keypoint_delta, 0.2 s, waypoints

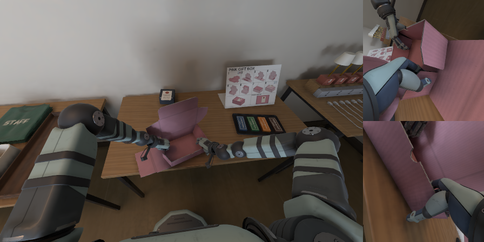R 123 686 370, 2 98 20, -61 -15 78, 75, tips 13 -4 104, 18 83 105, 3 83 105, -11 82 103. L -102 682 364, -8 97 22, -99 -5 -14, 0, tips 13 -33 103, 16 -43 104, 3 -41 104, -10 -45 100. Base. Camera 1517, 0 76 65, 100 0 0

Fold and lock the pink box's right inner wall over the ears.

R490501507499499500514501500t500499500i500499500m500500500r500501499 L499503501499500500499501500t502473485i500516492m501509495r500499500 B500500500
